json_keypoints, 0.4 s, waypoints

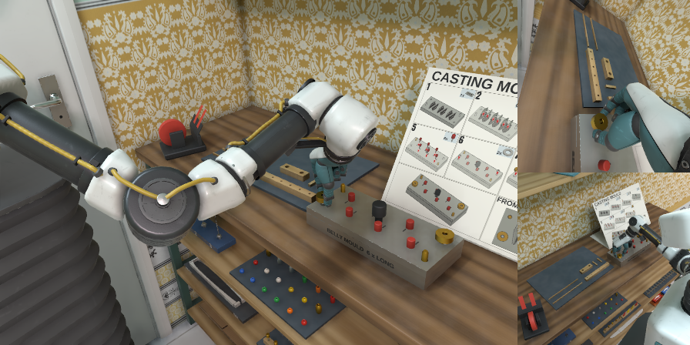R 493 -454 65, 1 1 -100, 64 77 2, 13, tips 14 27 125, 15 66 126, 7 44 72, -10 41 65, -22 40 59. Base. Camera -99 -854 522, 63 61 -48, 65 -75 -10
{"arm": {"points": [491.2, -455.6, 185.2, 482.5, -466.3, 64.9, 503.4, -441.5, 65.5], "thumb": [14.2, 27.4, 124.7], "index": [15.0, 65.8, 125.6], "middle": [6.8, 44.0, 72.1], "ring": [-9.7, 40.9, 65.1], "little": [-21.7, 40.4, 58.6]}, "base": [0.0, 0.0, 0.000]}

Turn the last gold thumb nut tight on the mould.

{"arm": {"points": [489.4, -456.7, 185.8, 479.4, -469.5, 65.2, 505.1, -438.4, 66.5], "thumb": [13.3, 21.7, 123.8], "index": [17.6, 70.5, 124.8], "ring": [-9.8, 40.9, 64.3], "little": [-21.6, 40.4, 58.7]}, "base": [-0.1, 0.0, 0.000]}
